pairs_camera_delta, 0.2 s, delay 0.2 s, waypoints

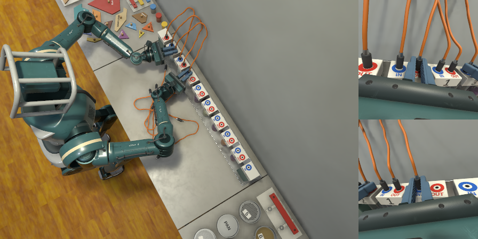R 49 -242 1408, 73 -63 25, 68 71 -18, 13. L -23 -368 1445, 95 -27 14, 30 92 -27, 12. Base. Camera 1429, 4 -29 -96

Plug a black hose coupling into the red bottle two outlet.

R: position x=+0 y=+4 z=+8 rotation rx=+0.1 ry=+0.0 rz=-0.4 grip=-12 | L: position x=-2 y=+3 z=+9 rotation rx=+0.1 ry=+0.2 rz=-0.1 grip=-12 | base forward=+0 left=+0 turn_left=+0.0
